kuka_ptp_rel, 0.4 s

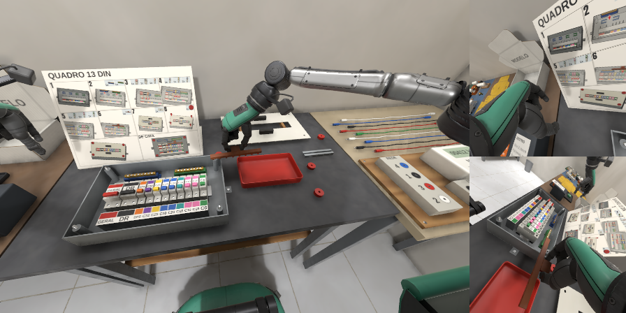R joints 110 44 -106 94 128 -59 -51, 491 -76 101, -5 -1 -100, 0 100 -1, 12, tips 14 29 124, 16 66 125, 7 45 63, -10 43 56, -22 42 51. L joints 102 81 -86 106 61 -79 62, 524 437 150, 0 0 -100, -82 -58 0, 32, tips 15 -14 125, 15 -79 125, 6 -44 74, -10 -40 66, -21 -39 60. Torso joints 234. Base. Head -9 38. Camera 143 -13 427, 69 -12 -72, -15 -99 2

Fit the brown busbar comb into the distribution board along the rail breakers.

R: PTP_REL {A1 0.27, A2 -14.61, A3 -0.08, A4 -2.64, A5 -1.60, A6 7.00, A7 10.89}
R: GRIP(0.0)
L: GRIP(32.8)
